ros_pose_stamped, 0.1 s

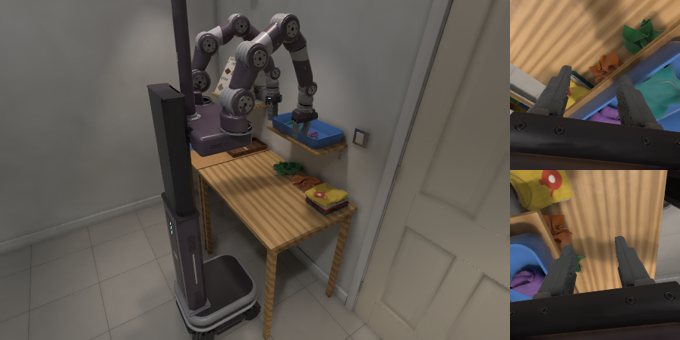R 412 -156 433, 1 8 -100, -100 0 -1, 50. L 435 96 441, 4 -6 -100, 82 58 0, 58. Base. Camera -425 -1085 951, 46 73 -50, 85 -53 2
right_pose: {position: {x: 0.4123, y: -0.1561, z: 0.4327}, orientation: {x: -0.706, y: 0.707, z: 0.027, w: 0.033}}
right_gripper: {position: 0.0499}
left_pose: {position: {x: 0.4346, y: 0.0964, z: 0.4405}, orientation: {x: 0.458, y: 0.888, z: -0.016, w: 0.030}}
left_gripper: {position: 0.0583}
base: {forward: 0.0000, left: 0.0000, turn_left: 0.000}

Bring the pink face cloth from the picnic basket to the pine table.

right_pose: {position: {x: 0.4102, y: -0.1489, z: 0.4329}, orientation: {x: -0.706, y: 0.707, z: 0.025, w: 0.034}}
left_pose: {position: {x: 0.4227, y: 0.0887, z: 0.4397}, orientation: {x: 0.527, y: 0.849, z: -0.023, w: 0.027}}
base: {forward: 0.0001, left: -0.0001, turn_left: 0.000}
